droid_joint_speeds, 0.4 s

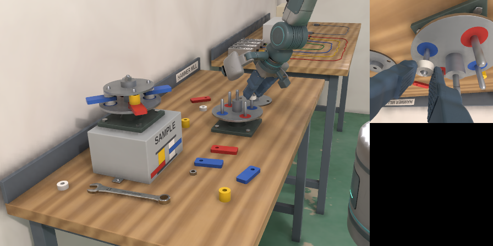R joints 22 23 136 19 -16 -2, 501 -211 107, 51 -30 -80, 61 78 10, 23. Torso joints 179. Camera 174 982 530, 39 -84 -39, -91 -40 -4

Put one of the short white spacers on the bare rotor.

[0.00, 0.06, 0.00, -0.05, -0.06, 0.06, 0.85, 0.000]
